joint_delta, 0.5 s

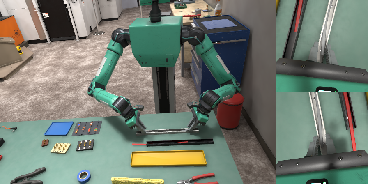R joints 43 22 -51 94 -111 84 -46, 560 -9 34, -9 50 -86, 99 16 -1, 20. L joints 12 35 -13 113 -118 93 -43, 509 246 33, 13 -47 -88, -96 -29 1, 20. Torso joints 693. Camera 1363 268 833, -80 -28 -54, -25 96 -12

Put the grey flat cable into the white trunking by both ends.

R503497493522505512508500 L511500483514516516487500
